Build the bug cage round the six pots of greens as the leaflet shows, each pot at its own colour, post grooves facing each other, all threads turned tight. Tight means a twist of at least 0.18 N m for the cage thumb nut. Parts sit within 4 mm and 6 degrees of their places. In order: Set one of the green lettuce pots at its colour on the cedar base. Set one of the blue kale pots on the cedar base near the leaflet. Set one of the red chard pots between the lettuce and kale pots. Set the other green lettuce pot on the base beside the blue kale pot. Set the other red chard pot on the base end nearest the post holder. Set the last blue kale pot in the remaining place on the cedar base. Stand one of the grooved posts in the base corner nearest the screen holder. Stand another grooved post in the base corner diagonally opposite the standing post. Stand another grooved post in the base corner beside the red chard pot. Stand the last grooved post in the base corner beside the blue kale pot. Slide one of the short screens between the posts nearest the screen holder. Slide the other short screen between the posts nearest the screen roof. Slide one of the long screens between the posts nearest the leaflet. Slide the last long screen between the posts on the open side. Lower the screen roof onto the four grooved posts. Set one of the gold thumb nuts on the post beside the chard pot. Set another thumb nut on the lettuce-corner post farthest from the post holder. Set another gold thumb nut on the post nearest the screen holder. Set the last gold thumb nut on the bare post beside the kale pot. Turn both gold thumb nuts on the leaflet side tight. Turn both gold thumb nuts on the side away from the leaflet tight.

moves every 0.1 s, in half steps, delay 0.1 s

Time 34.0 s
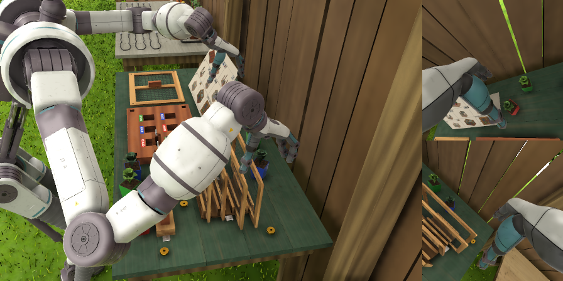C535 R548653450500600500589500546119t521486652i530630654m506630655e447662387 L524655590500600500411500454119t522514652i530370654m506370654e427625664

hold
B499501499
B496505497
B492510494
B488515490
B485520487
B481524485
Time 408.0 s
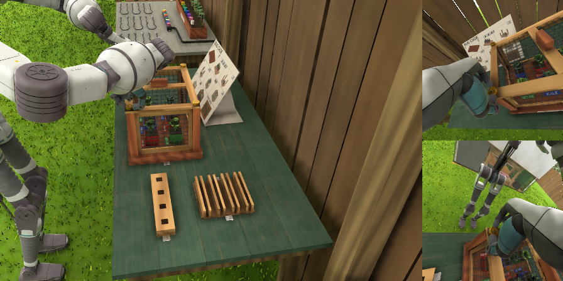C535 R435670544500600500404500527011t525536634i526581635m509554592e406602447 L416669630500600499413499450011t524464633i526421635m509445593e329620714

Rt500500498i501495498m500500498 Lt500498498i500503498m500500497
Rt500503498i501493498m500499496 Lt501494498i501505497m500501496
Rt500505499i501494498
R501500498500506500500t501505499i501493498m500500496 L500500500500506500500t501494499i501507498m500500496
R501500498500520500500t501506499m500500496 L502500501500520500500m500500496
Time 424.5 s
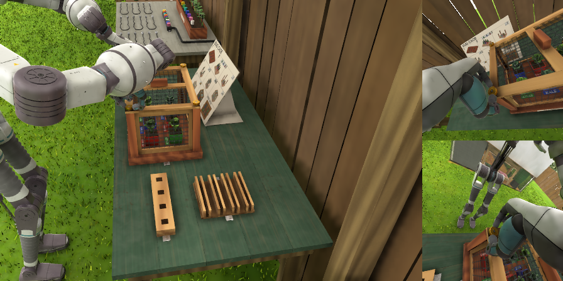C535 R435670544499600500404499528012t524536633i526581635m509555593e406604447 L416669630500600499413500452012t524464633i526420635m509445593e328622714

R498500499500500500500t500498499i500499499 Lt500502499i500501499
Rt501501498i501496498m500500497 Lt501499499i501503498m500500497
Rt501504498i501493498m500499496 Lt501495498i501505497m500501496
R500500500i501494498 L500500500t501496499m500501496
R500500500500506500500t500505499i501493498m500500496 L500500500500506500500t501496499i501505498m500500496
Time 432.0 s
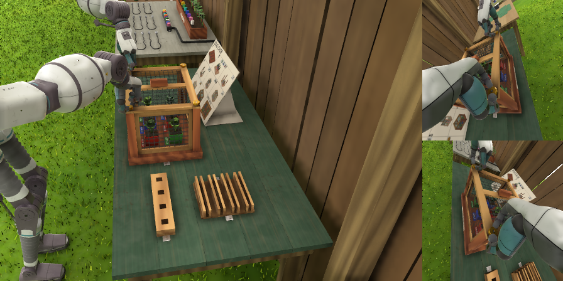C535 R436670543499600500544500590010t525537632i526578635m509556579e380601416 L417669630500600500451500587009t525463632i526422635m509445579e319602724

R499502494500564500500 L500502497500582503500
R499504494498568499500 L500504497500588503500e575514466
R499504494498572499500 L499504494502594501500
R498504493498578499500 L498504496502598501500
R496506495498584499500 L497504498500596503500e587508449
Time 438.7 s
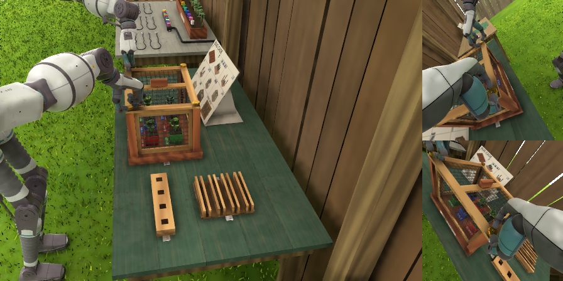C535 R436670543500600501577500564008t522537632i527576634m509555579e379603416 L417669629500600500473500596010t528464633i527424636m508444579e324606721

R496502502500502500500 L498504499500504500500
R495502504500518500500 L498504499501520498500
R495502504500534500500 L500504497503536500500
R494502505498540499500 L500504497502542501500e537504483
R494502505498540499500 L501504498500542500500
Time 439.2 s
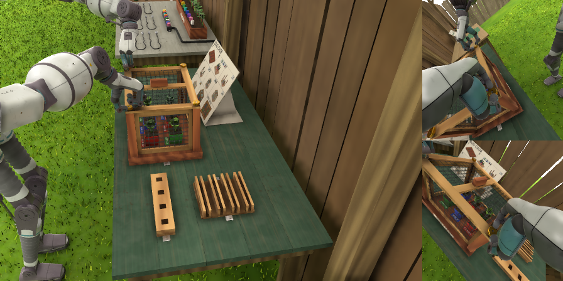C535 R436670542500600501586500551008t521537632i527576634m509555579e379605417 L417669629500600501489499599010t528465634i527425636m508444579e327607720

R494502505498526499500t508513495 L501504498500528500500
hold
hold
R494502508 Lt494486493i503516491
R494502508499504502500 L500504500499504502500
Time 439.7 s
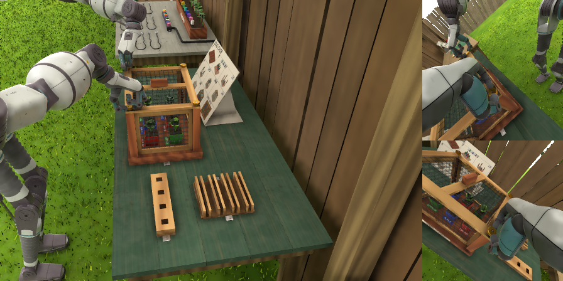C535 R436670542501600501593499537007t521538632i527575634m509555579e381608419 L417669628500600501505499600010t529465634i527425636m508444579e331607718

R493502510499518502500 L501506498500520500500
R492502511499532502500 L501506498500536500500
R491502513498540499500t504512495 L501506498500544500500
R491502513498540499500e533526539 L501506498500542500500
R493502512497526500500e526514529 L500506500500528500500t491486493e529500487
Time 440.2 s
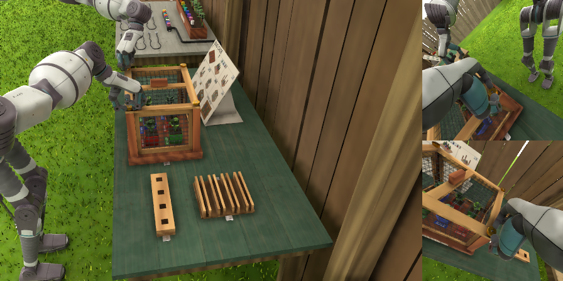C535 R436670541501600501599499513006t519539631i527575634m509555579e383611422 L417669628500600500528500596010t530465634i526425636m508444579e336609715

hold
hold
hold
L503506500502522501500
L501506498502540501500
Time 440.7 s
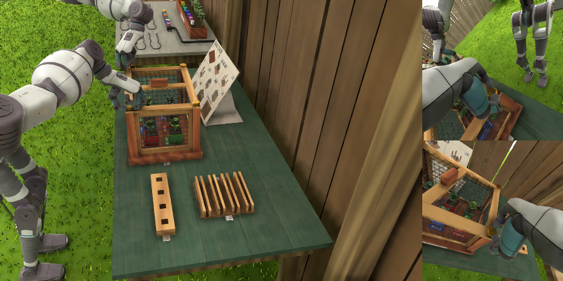C535 R435670542501600501600499505006t517539631i527575634m509555579e386612425 L416669628500600500537500593010t530465634i526425636m508444579e339608714

L503506500500544500500
R495502511 L504506498500542500500t489486493
L503506500502528501500
hold
L503506500
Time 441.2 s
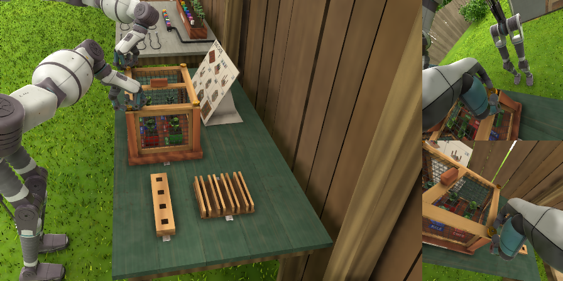C535 R435670542501600501600499505006t517539631i527575634m509555579e386612425 L416669628500600500563499577010t528465633i526425636m508444579e347609709

hold
L503506500500506500500
L501506498500522500500
L501506498500538500500e533498479
L501506498500544500500
L501506498500542500500
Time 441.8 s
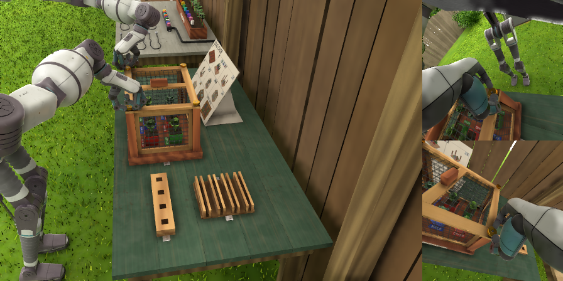C535 R436670542501600501600499505006t517539631i527575634m509555579e386612425 L416669628501600500573499568010t528465634i526425636m508444579e350609707

L501506498502530501500
hold
hold
Rt507508497i502491496 L504506498500502500500t493489496i503513493
R495500511500498500500t502503499i500497499 L504504498t497496499i501505498
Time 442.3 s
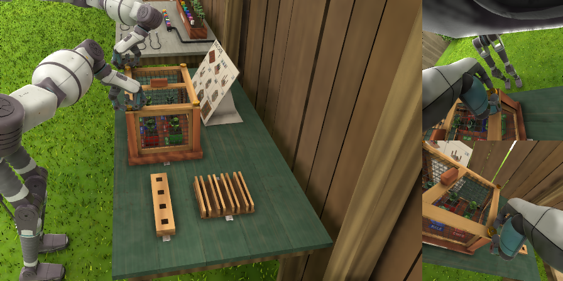C535 R435670542501600501600499505006t517539631i527575634m509555579e386612425 L416669628500600500585500553010t529465634i526424636m508444579e354609704

Rt500499500i499500500 Lt500501500i500499500
R496502509499500502500i500500499
Rt501498500i500500499 Lt500501500
R498502506 L502504501t500502500i500499500
Rt502497500i500501500 Lt500504500i499497500
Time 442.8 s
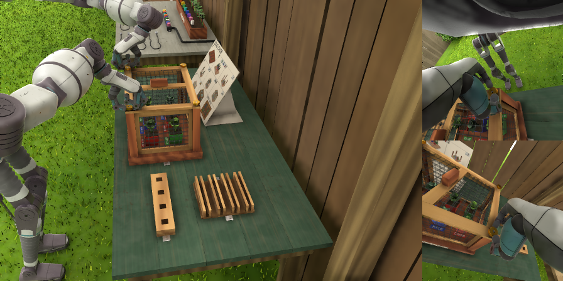C535 R435670542500600501600500505009t516538631i526578634m509555579e386613426 L416669628500600500585500553012t529466634i527423635m508444579e354609704

Rt504493501i499507500m500499504 Lt498507501i498491500m500501504
Rt505489501i498512500m500499508 Lt497508501i498486499m500501508
Rt506488502i498513500m500498509 Lt496507500m500502509
Rt504495501i499507500m500500508 Lt497503499i499495500m500500508
Ri500502501m500500506 Lt498499499m500500506
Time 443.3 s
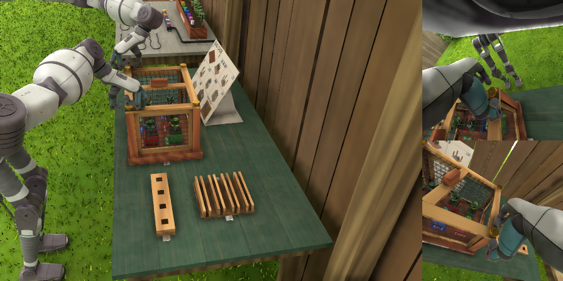C535 R435670543500600501600500505027t522525633i525591634m509553587e387613426 L416669628500600500585500552028t526476634i525409635m508446588e355609704

R498502499
Rt501501500 L500502497
Ri500499500m500501501 Lm500500501
hold
L500500500
hold
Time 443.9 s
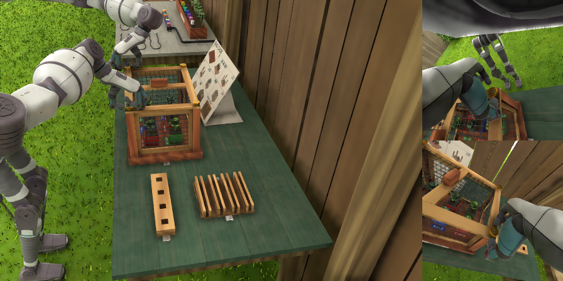C535 R435670543500600501600500505027t524526633i525591635m509555593e387613426 L416670627500600500585500552026t525474633i525409635m508446593e355609704

R498488499 L499486502
R498464499500498500500 L499460502
R498444486500488500500t500496503i499503503 L492442514500488500500t499503502i499497502e485470521
R496438462500472500500t498493509i498506508 L480440537500472500500t497507508i499496506e455464541
R494442444500460500500t496490514i497508512 L470446558500458500500t496509514i498494511
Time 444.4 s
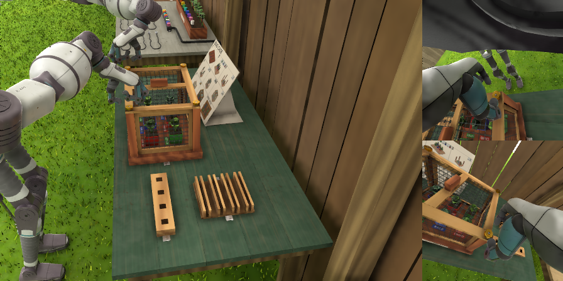C535 R435662541500600500599500512030t524524635i524592637m509555593e386609424 L415661630500600500582499558029t524476635i524407637m508446593e354606706

R491450431500450500500t497492515i498507515 L465452568500448500500t498509515i498490517
R492458427502446501500t502493511i499508511 L462462572499444502500t500507511i498491512
R494458424502444501500t502496505 L464462573497444500500t502504506
R496458425503444500500t501497502 L465462571499444502500t502503502i500498501e389464550
R497460426504446501500t500499500i500501500 L465464571499446502500t502501501e389460543
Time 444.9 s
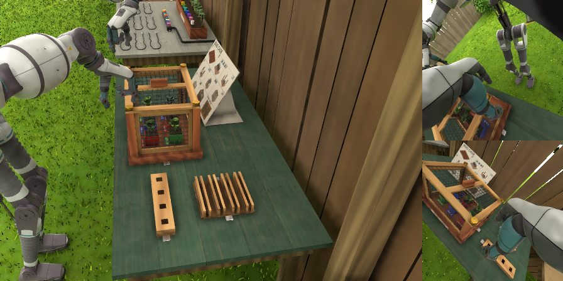C535 R433649522500600499582500557048t523512653i522605655m509555593e364592404 L406648648501600501544499590047t522488653i521395654m508446593e329598721

R498462432503450502500t500498500 L467466565500450500500t501502500
R499466440502456501500t499499500 L471470556500456500500t498501500
R500476456503468500500t498499500 L482478541498468499500
R502490477502484501500 L493492520
L499500504499498502500
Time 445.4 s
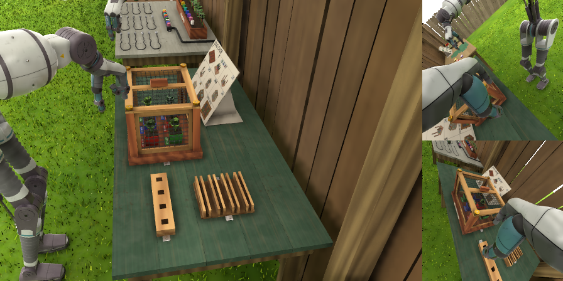C535 R432641507501600501555499583050t522510653i522606654m509555593e347582395 L398640663501600500506500600049t522490653i521394655m508446593e303589729

R504502501
hold
hold
hold
R496498499 L497500500
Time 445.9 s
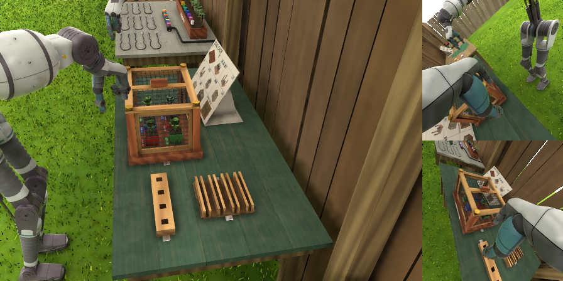C535 R432641507500600501555499584050t521510653i522606654m509555593e347582395 L399640663500600500507500600049t522489653i521394655m508446593e303589730

R498500499 L499502502
hold
hold
hold
hold
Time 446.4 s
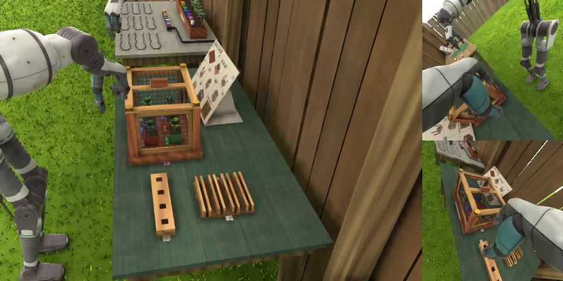C535 R432641506500600501555500584050t521510653i522606654m509555593e347582395 L399640663500600500507500600049t522489653i521394655m508446593e302589730

hold
hold
hold
hold
hold
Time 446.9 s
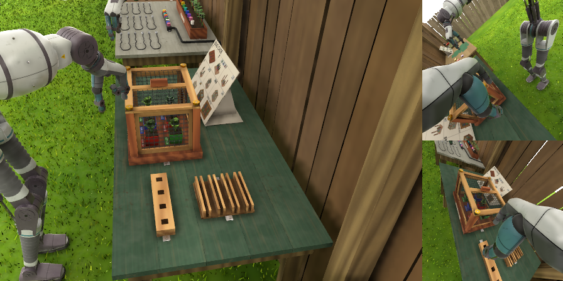C535 R432641506500600501555500584050t521510653i522606654m509555593e347582395 L398640663500600500507500600049t522489653i521394655m508446593e302589730

hold
hold
hold
hold
hold
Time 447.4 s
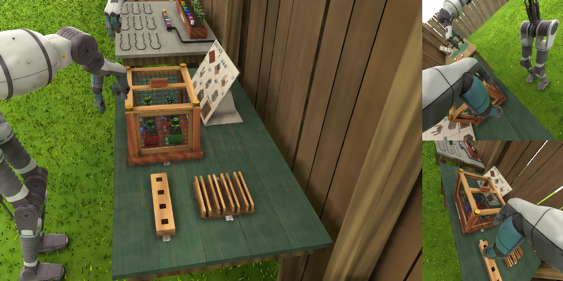C535 R432641506500600501555500584050t521510653i522606654m509555593e347582395 L398640663500600500507500600049t522489653i521394655m508446593e302589730

done
